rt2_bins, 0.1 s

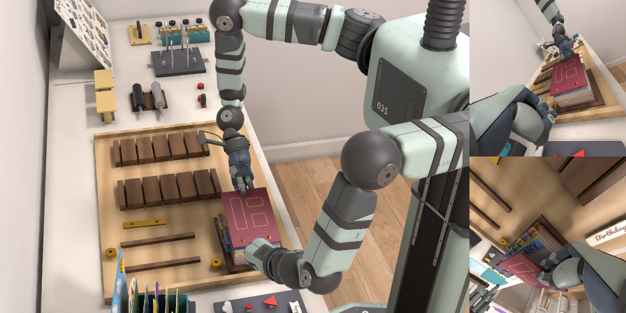R 362 -208 98, 29 96 0, -14 4 -99, 0, tips 12 31 105, 20 42 106, 5 45 105, -8 37 47. L 427 13 103, -21 -31 -93, -30 92 -25, 0, tips 18 -37 68, 14 -40 105, 5 -36 63, -8 -34 56. Base. Camera 905 812 1087, -36 -71 -60, -89 45 1

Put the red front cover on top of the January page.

0 128 129 128 128 128 128 255 128 128 128 128 128 128 128 128 128 128 128 128 128 128 128 128 128 128 255 128 128 128 128 128 128 128 128 128 128 128 128 128 128 128
